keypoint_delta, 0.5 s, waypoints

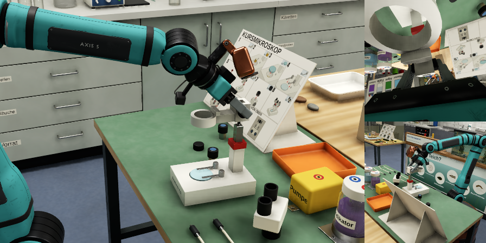R 152 464 1061, 69 69 21, -28 0 96, 55. Camera 685, 1 43 90, 100 -1 0

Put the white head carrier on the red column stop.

R500514500498500510503500491
